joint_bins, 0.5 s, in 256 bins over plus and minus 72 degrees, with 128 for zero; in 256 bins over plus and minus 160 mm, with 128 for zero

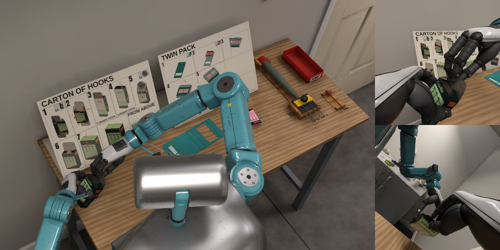R joints 108 41 -130 108 29 19 52, 430 -33 175, 7 50 -86, 12 85 50, 8, tips 15 35 124, 21 58 125, 4 58 125. L joints 30 27 -41 118 36 -63 59, 440 9 125, -9 -64 -77, -99 15 0, 58, tips 14 -10 124, 21 -83 125, 3 -83 125. Torso joints 360. Base. Camera -318 417 1567, 42 -45 -79, -65 -76 9

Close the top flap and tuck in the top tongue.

127 125 130 127 129 126 129 20 127 128 128 128 128 128 128 128 128 128 128 128 128 128 128 128 115 128 128 128 128 128 128 128 128 128 128 128 128 128
